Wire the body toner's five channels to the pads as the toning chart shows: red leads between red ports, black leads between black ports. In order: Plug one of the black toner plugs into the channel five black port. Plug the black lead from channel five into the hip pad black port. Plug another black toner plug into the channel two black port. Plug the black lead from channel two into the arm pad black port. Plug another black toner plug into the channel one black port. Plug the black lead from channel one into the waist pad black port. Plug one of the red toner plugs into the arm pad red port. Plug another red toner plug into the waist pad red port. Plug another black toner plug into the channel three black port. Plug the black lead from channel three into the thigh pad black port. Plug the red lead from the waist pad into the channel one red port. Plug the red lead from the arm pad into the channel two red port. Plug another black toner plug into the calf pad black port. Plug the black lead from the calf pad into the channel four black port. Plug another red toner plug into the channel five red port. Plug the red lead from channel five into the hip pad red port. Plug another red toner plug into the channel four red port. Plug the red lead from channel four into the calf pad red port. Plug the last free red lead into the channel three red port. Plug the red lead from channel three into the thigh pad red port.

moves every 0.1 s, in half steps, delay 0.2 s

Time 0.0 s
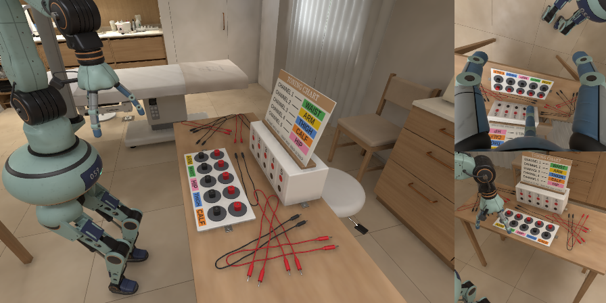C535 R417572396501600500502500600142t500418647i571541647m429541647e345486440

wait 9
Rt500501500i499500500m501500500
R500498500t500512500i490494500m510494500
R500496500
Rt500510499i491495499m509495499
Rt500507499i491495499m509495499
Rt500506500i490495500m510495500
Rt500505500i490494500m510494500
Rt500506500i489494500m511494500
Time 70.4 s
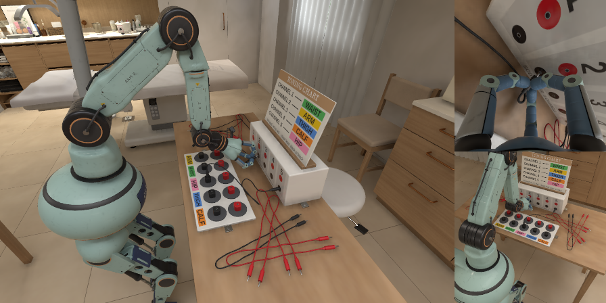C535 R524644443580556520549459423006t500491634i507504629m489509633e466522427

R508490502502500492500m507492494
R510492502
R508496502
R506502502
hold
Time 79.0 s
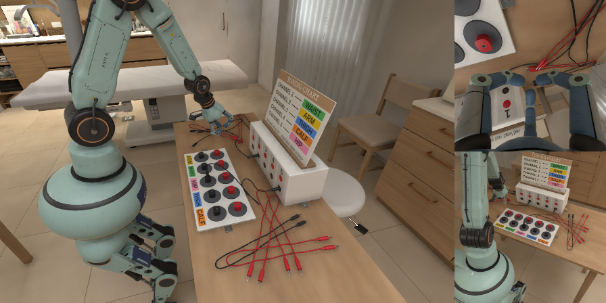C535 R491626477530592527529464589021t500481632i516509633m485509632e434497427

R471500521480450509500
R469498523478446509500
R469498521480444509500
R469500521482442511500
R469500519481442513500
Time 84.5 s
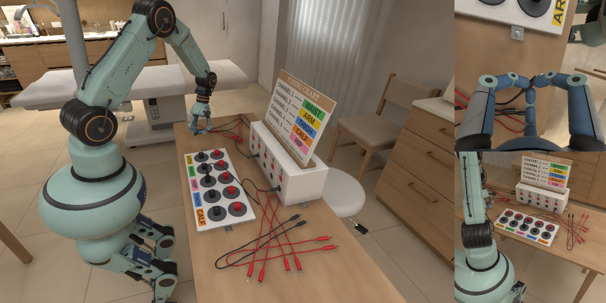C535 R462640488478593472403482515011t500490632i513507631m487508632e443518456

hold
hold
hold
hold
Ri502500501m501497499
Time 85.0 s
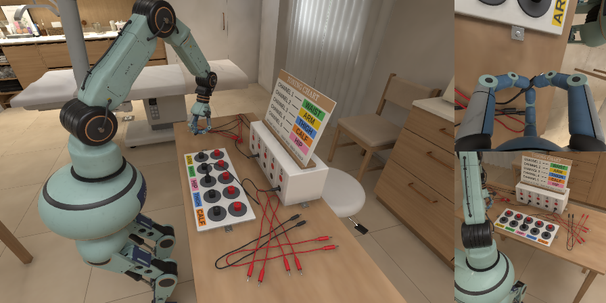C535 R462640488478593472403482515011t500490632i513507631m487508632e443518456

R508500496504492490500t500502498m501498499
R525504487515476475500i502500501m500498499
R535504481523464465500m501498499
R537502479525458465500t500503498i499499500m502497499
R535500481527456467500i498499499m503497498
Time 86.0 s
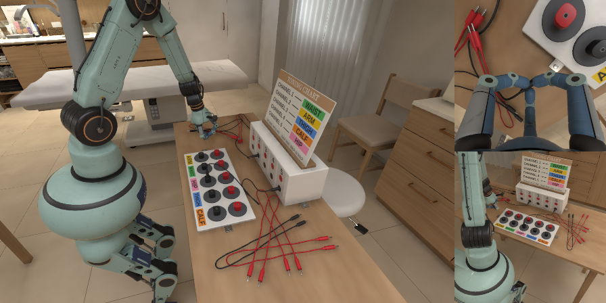C535 R477640480524596516413528459010t500490632i512505629m486507632e437503439

R507492484514482501500
R503492486510484500500i501500501
R499494484510482502500t500504497i502501501m504496497
R501492478514478507500
R499490464518468513500
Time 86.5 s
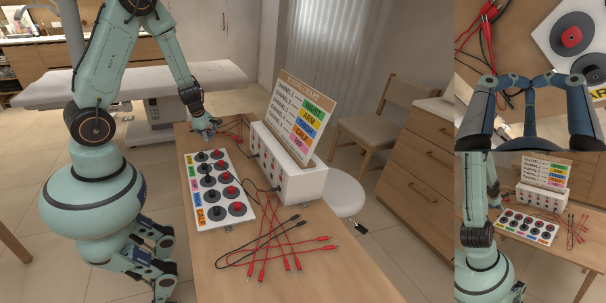C535 R477638476519593532422534447010t500490632i512505630m486507632e438501431

R492488448521458517500i500500501
R482484435521452523500t500505497i499499500m505495497
R474486435517454525500t500505496i498499499m506495496
R470496443513460525500
R474504459509470522500
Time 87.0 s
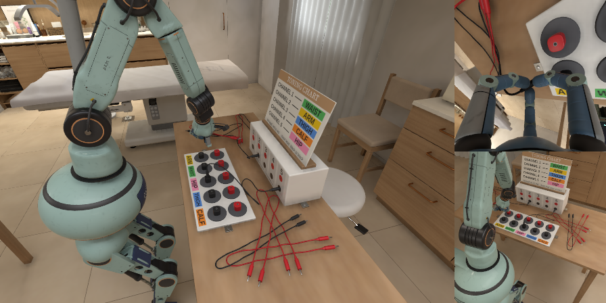C535 R472634461486586549441533426009t500491632i512505630m486507632e444501420

R483506477505482514500t500504497
R492504492502492506500i500500501
Rt500503498i503501502m504496497
R498502500
hold
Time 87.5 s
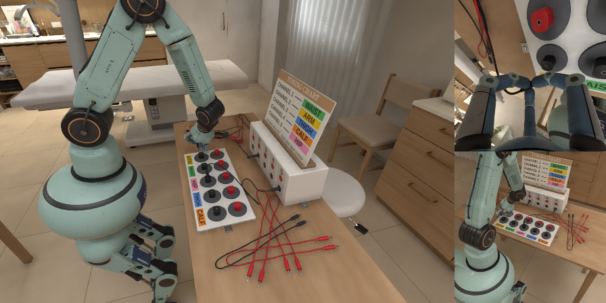C535 R468635456473583549448530420009t500491632i512505631m486507632e449504417

Ri500501500
R514498507498504494500t500502499i498501499m504499498
R549496524495518476500
R577496537489530462500t500502498
R581498541486534457500m504497497
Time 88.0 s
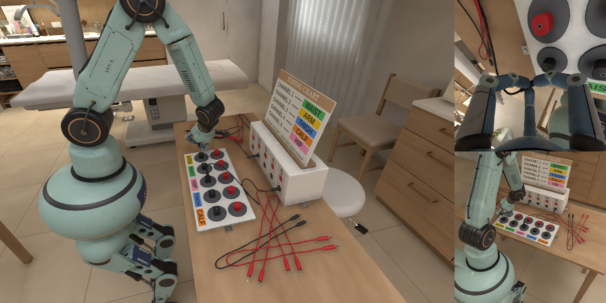C535 R473635458482585549445533423010t500491633i513507631m486508632e448503418

R570504543481536461500t500503497i499499499
R554510544477538467500t500504497i497499498m505495496
R529512537475534477500
R507510524476526487500i497499499
R502502512488516494500m505495496
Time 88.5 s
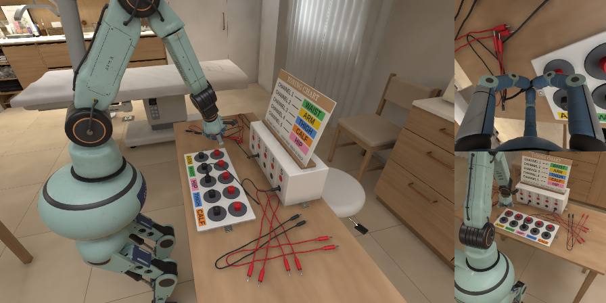C535 R490637469523592531433538436008t500491632i510506629m487508632e442502428

Rt500503498i502501501m503496497
R502498502t500502499i503501502m503496498
Rm503496497
Rm502497498
hold
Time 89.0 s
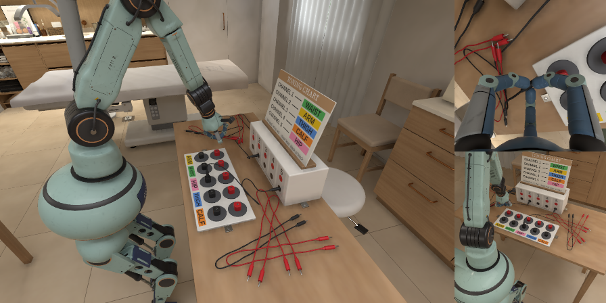C535 R490637471528593524430537439009t500491632i512506630m487508632e441502430

Rt500502499i502501501
Ri501501500
hold
hold
hold
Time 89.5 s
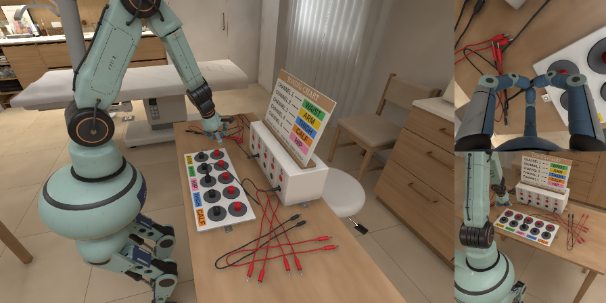C535 R490637471528593524430537439010t500491632i513507631m487508632e441502430

hold
hold
hold
hold
hold
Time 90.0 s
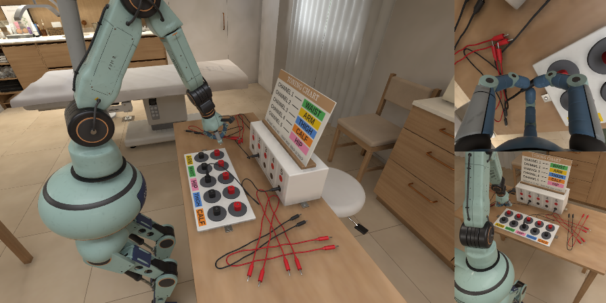C535 R490637471528593524430537439010t500491632i513507631m487508632e441502430

hold
hold
hold
hold
hold
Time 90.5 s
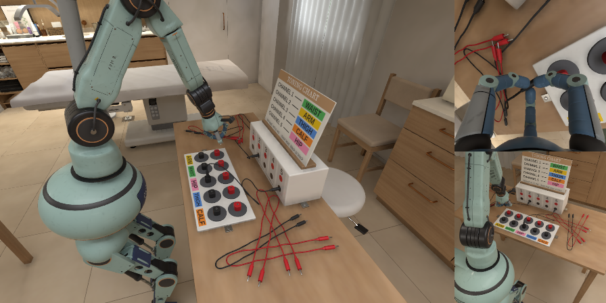C535 R490637471528593524430537439010t500491632i513507631m487508632e441502430

hold
hold
hold
hold
hold
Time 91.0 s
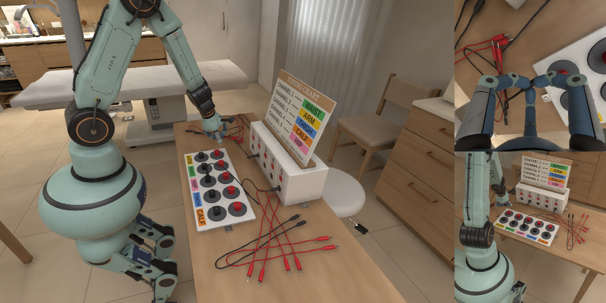C535 R490637471528593524430537439010t500491632i513507631m487508632e441502430

hold
hold
hold
hold
hold
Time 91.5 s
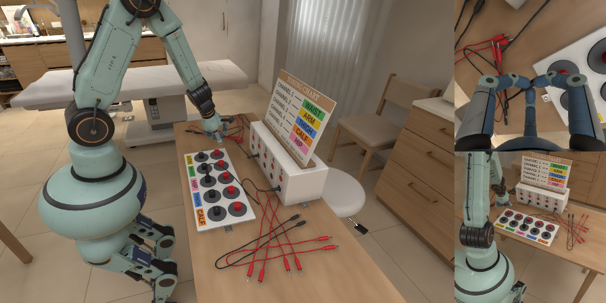C535 R490637471528593524430537439010t500491632i513507631m487508632e441502430

hold
hold
hold
R488500508490508496500
R473500513480516495500
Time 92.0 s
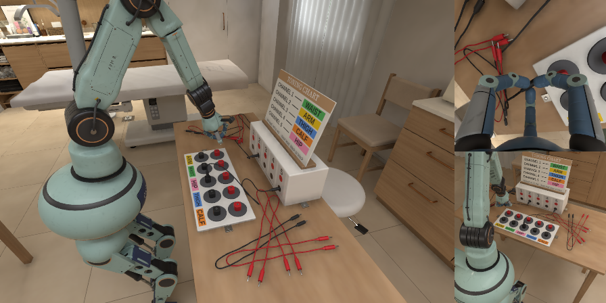C535 R490637471528593524430537439010t500491632i513507631m487508632e441502430

R462502513474520499500
R456506508472520505500
R454506506470520509500i499499500m503496498
R448506508467522515500t500502498i498499499
R442510510465522525500t500503498m504496497
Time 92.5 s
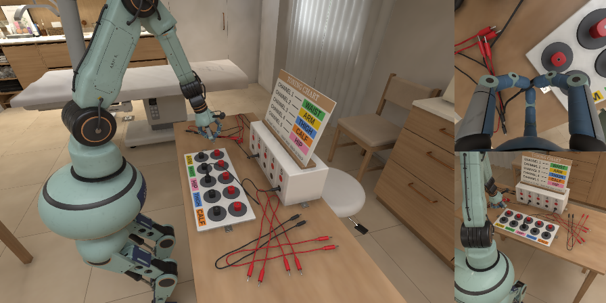C535 R480638473528596497419522445010t500491632i513507631m487508632e436503439

R442514510465522531500i498499499m504495497
R450524510469520529500i498499499m505495496
R460532509477516525500t500504498
R474530503487510518500t500503498
R488526502494506510500t500502499i502501501m503497498
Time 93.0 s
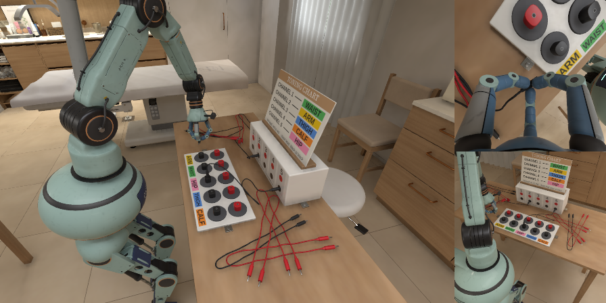C535 R464644475499594466409485461008t500491632i510506629m487508632e439512453

R496528500t500501499m502497498
R500532500
R500526500
R500514500
R500506500t500501499m501499499
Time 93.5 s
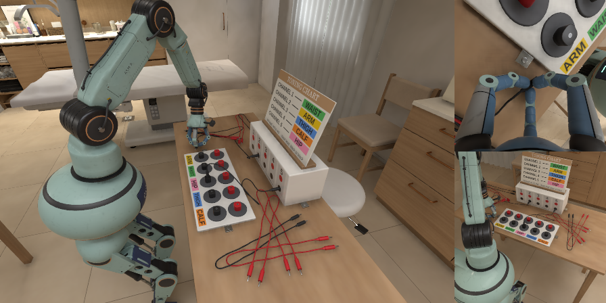C535 R463651475496593464409482463010t500490632i512507630m487508632e443518457

Rt500499500m499501500
Rt500497500i503501500m497502500
Rt500495500i504502500m496502500
Ri501501500
hold
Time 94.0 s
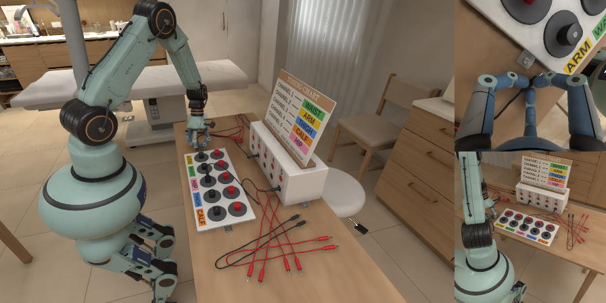C535 R463652475496593464409482463015t500487633i514508630m485510632e443519458

hold
hold
hold
hold
hold
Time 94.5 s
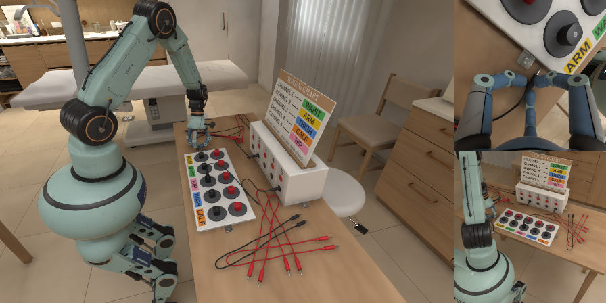C535 R463652475496593464409482463018t500485633i513508630m483510632e443519458

hold
hold
Rt500499500
hold
hold
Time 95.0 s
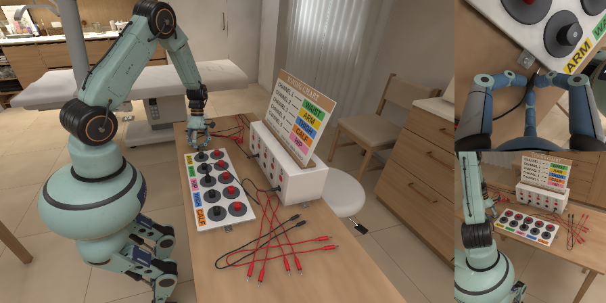C535 R463652475496593464409482463019t500484633i513508630m483510632e443519458

hold
R500490500
R500478498500498500500
R498476498500486500500
R496480498500474500500t500498500i501500501m502499500
R494486502500468500500i502501502
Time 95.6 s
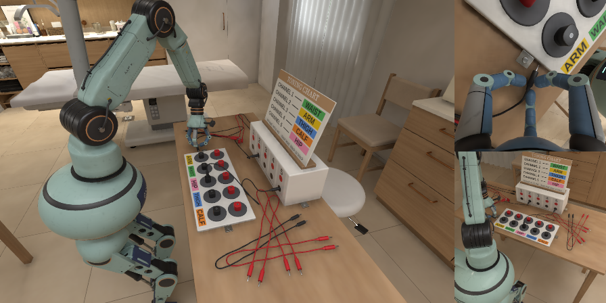C535 R463649474497593464410482461019t500484633i513508630m483510632e441516456

R492492504498470500500m501499500
R496496504498482500500
R498500502500494500500
hold
hold
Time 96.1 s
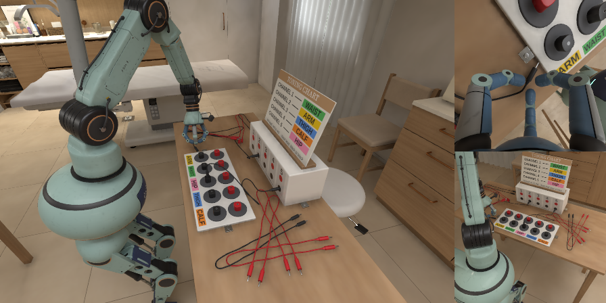C535 R462646475506593464421482442020t500482633i515509632m484509632e438514456

hold
R498504492500492500500
R499510486500484500500
R498516488500482500500
R496520490500482502500
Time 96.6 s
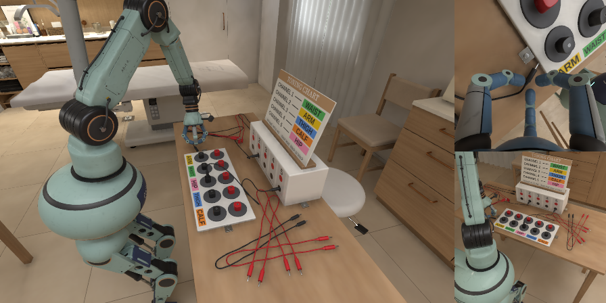C535 R461647474508593465425482437020t500482633i515509632m484509632e438514456

R498522494500486500500
R498522496500492500500
R498520498
R500516500
R500510500
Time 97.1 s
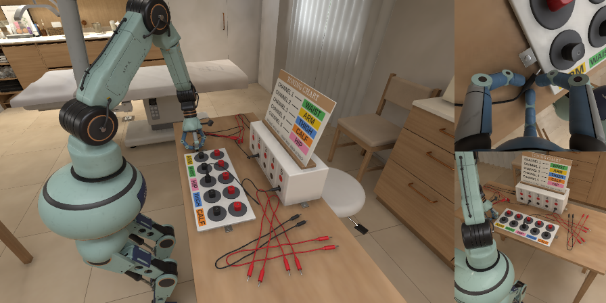C535 R461653472511593465432482429020t500482632i515509631m484509632e439516458

Rt500499501i501501503
R500510498500500500500
Rt500498501
Rt500498502i501502504
Rm499499501
Rt500498502i501502505m499499502
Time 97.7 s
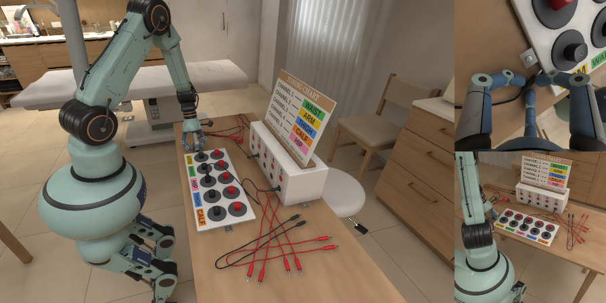C535 R461653472511593466432482429020t500483632i516508630m485509632e439516458

R500508500
R502504500t500497502
R504502500i502503505
R502506498m498500501
R500512498t500504501i497499503m505497500
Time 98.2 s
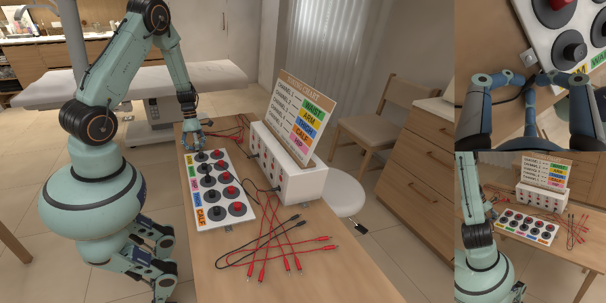C535 R461652472511593465432482429021t500481633i515509632m484509633e439516458

Rt500506500i496497501m505497499
Rm501500500
R502512500t500505499i496498501m500501499
Rt500505499
Rt500505499
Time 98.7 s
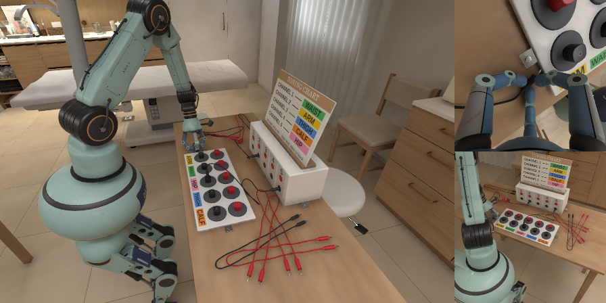C535 R461652472512593465432482429015t500486633i514508631m487508633e439516458

Rt500500499i500499501m502498499
Rt500502497i497498499m505496497
Rt500503497i495496498m507495496
R498498504
R496486510m504496497
